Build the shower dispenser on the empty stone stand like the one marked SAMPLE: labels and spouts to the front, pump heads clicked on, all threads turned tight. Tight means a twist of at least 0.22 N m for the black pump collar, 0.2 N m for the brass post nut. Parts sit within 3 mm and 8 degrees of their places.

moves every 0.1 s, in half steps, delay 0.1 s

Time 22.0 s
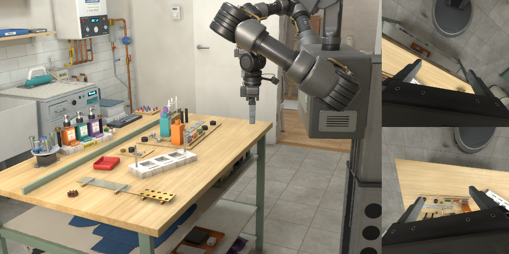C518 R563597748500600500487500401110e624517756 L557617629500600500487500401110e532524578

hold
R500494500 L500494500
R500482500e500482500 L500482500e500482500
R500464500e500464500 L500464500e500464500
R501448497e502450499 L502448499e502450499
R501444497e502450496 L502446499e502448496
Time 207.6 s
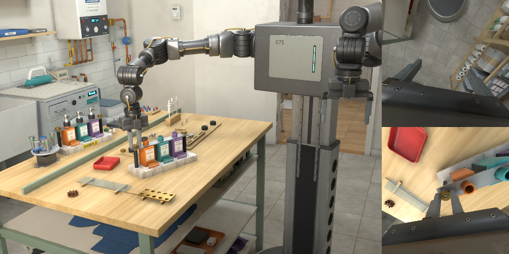C518 R441650652500600500587500550023e463559704 L616599551500600500597500476110e674511542

hold
R502500501500502500500
R502500501500512500500
R502500501500524500500
R502500501500532500500
R502500501500494500500
hold
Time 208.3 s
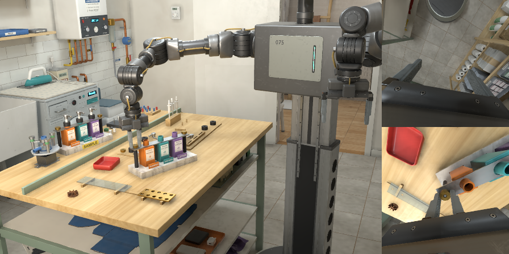C518 R441650651500600500591500541024e463560704 L616599551500600500597500476110e674511542

hold
hold
hold
R502498501500500500511
hold
hold
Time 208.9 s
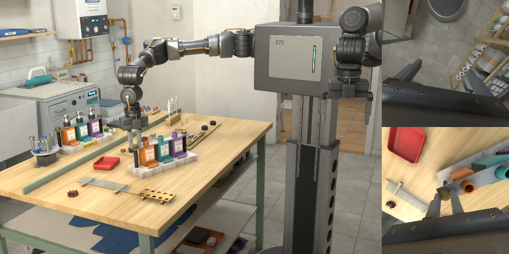C518 R441650652500600500588501548023e463560704 L616599551500600500597500476110e674511542

R500500500
R498498499
R498490499
R500480500e499482502
R502470501e499466502
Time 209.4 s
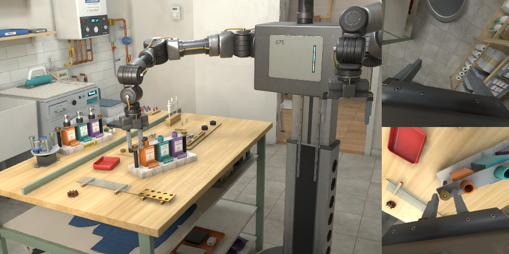C518 R441650652500600500588500548034e463559704 L616599551500600500597500476110e674511542

R503464499e500464500 Le500498500
R500468500e499470502
R500480500e501482498
hold
R500498500
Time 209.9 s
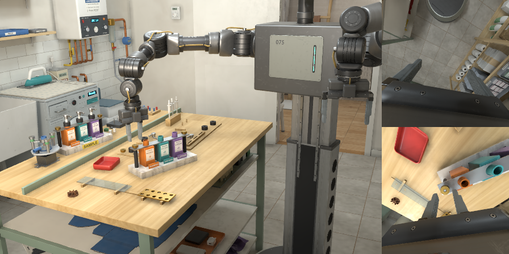C518 R441643652500600499588501548034e463552705 L616599551500600500597500476110e674511542

hold
hold
hold
B500500496
B500500487
B500500475
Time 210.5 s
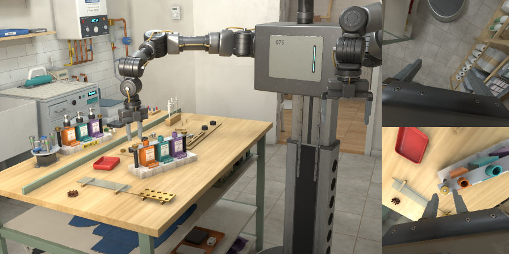C518 R441642653500600500588501547034e463552705 L615599551500600500597500476110e673511542

R498500503 B500500463
L496498503 B500500452
R497500505 B500500443
R500500504 L497500503 B500500435
R501500503 B500500428
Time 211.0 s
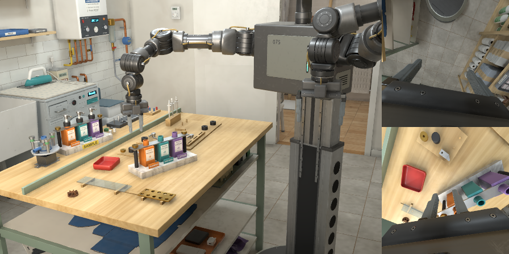C518 R439642683500600500595500532034e468552727 L594599553500600500592500460110e653511536

B500500423
L499498502 B500500422
B500500420
R502500502 B500500420
B500500423
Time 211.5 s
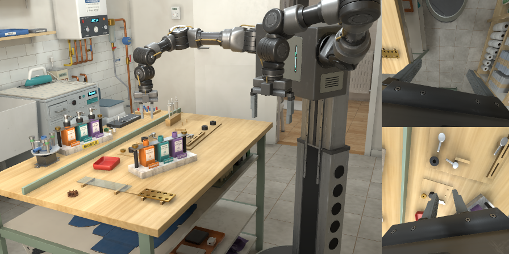C518 R447642734500600500600500504034e488552768 L559599566500600500577500436110e612511533

B500500427
R500498498 B500500433
B500500441
L502500498 B500500451
B500500460
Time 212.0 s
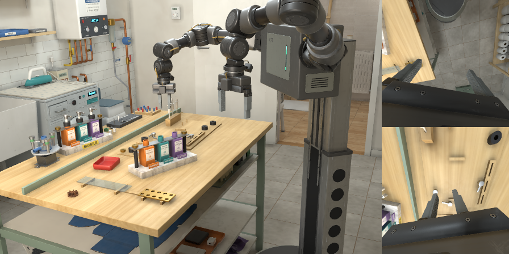C518 R466642775499600500598500480034e515552799 L534599585500600499559499419110e575511540

R499498496 B500500472
B500500484
R499498494 L503500495
hold
hold
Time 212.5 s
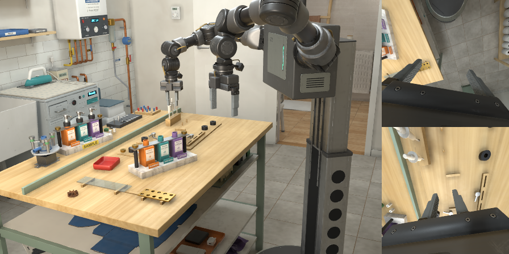C518 R473642785499600500596501473034e526552808 L528599591500600499553500415110e563511544

hold
hold
hold
R500494515500502500494
R500486531e511486510
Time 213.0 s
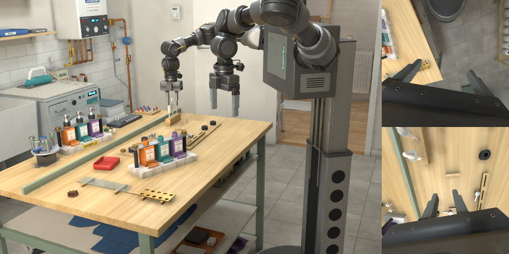C518 R473642785499600500596500473034e526552807 L528599590500600499553500415110e563511544

R497474561500506500500e516478515
R495466586500508500500e518478516
R494468607500510500500e516482513
R492476617500510500500
R491486614500510500500
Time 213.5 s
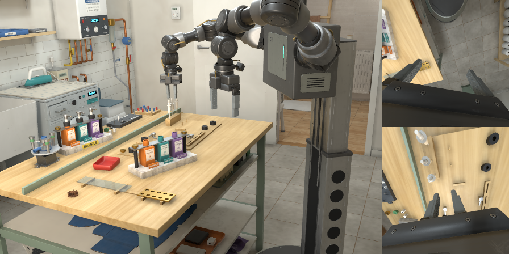C518 R472636804500600500594500467028e529548810 L528599590500600500553500415110e563511544

R494496598502508500500
R497504571502506500500
R496504542
R499504521
hold
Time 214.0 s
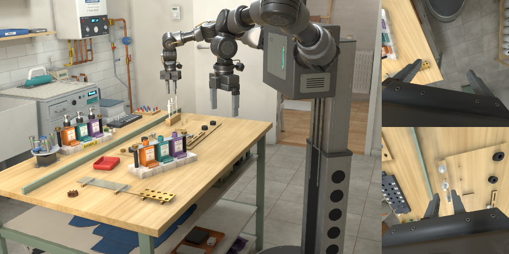C518 R471635822500600499592500462028e528549809 L528599590500600500553500415110e563511544

hold
hold
R500506498
R500518498
R500534498
R500546498
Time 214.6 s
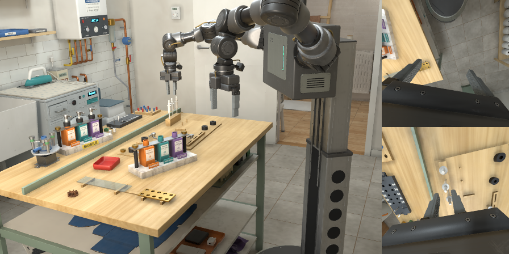C518 R471636823500600500592500462028e528550809 L528599590500600500553500415110e563511544

R501550498
R502546500
R500532500
R500516500500502500494
hold
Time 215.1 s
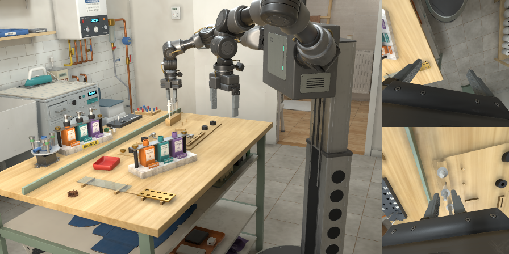C518 R471648823500600500592500462028e527556808 L528599590500600500553500415110e563511544

hold
R500500500500500500494
hold
R500500500500500500494
hold
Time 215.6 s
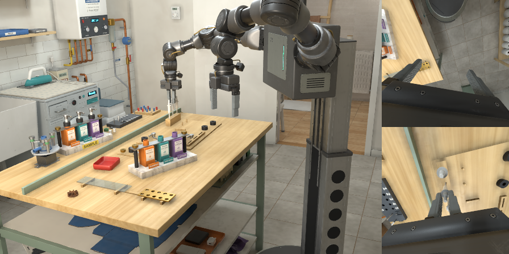C518 R471648823500600500592500461016e526557808 L528599590500600500553500415110e563511544

R502500500500500500496
hold
hold
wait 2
R500490500
R500476500
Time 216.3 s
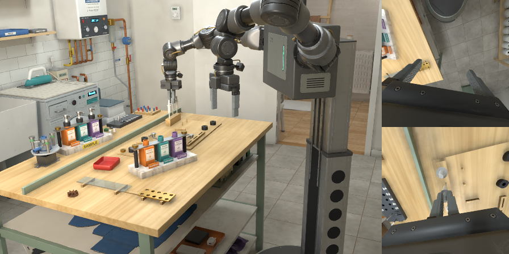C518 R471648823500600500592500461011e526557808 L528599590500600500553500415110e563511544

R500454500
R500436500
R500426500
R500428500e507456504
R500444498
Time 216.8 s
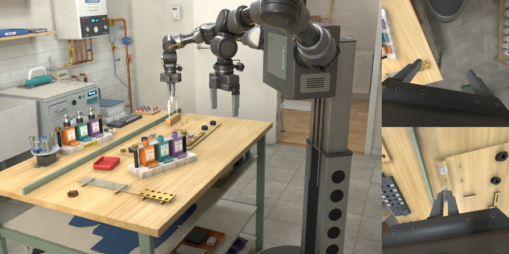C518 R471639823500600500592500461011e528550809 L528599590500600499553500415110e563511544

R500464498
R502484500
hold
R500500500
R500494498
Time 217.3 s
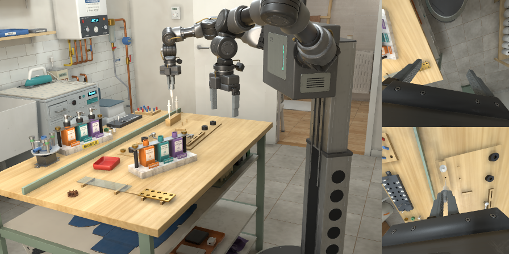C518 R471628823500600500592500461011e529545809 L528599590500600500553500415110e563511544

R499462486
R499426469e508452498
R497390439e510424491
R499378412e508412482
R499404389e500424475
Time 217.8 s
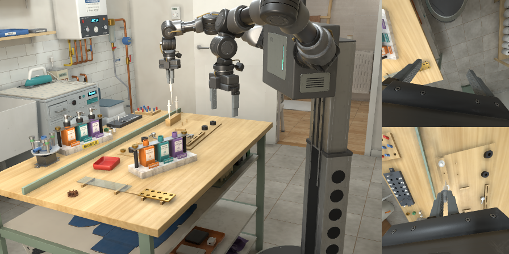C518 R470616817500600500592500461011e530537809 L528599591500600499553500415110e563511544

R498442377e492440469
R495480373e484464467
R493498372e475480465
R495506371e471480460
R495508373e468478452
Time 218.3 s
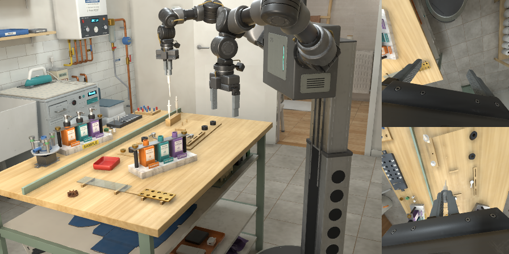C518 R470602788500600501592500461011e528524802 L528599590500600500553500415110e563511544

R497506371e464484445
R496504369e461492442
R497504371e459494436
R495506373
R495506373
